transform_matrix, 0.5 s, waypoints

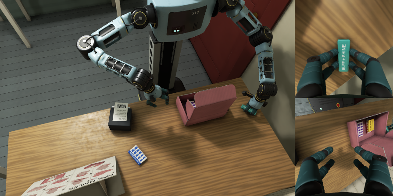R 405 -218 194, 12 41 -91, 24 87 42, 49, tips 19 -33 131, 19 33 131, -19 33 131, -19 -33 131. L 516 317 15, 0 0 -100, -62 78 0, 23, tips 19 19 131, 19 -20 131, -19 -20 131, -19 19 131. Base. Camera 893 -435 1140, -48 15 -87, 28 96 0
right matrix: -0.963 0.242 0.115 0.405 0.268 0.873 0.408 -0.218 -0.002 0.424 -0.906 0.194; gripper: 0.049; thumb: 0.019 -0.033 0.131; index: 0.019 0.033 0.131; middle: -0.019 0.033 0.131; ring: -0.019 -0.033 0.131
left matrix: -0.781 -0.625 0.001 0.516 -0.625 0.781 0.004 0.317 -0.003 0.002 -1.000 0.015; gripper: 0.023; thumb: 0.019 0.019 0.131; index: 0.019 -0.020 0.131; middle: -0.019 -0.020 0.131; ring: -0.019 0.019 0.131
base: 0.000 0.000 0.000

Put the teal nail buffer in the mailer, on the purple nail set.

right matrix: -0.963 0.242 0.115 0.406 0.268 0.873 0.408 -0.217 -0.001 0.424 -0.906 0.194; gripper: 0.050; thumb: 0.019 -0.032 0.131; middle: -0.019 0.034 0.131
left matrix: -0.868 -0.496 0.001 0.495 -0.496 0.868 0.003 0.304 -0.002 0.002 -1.000 0.068; gripper: 0.007; thumb: 0.019 0.010 0.128; index: 0.019 -0.005 0.126; middle: -0.019 -0.004 0.126; ring: -0.019 0.004 0.126
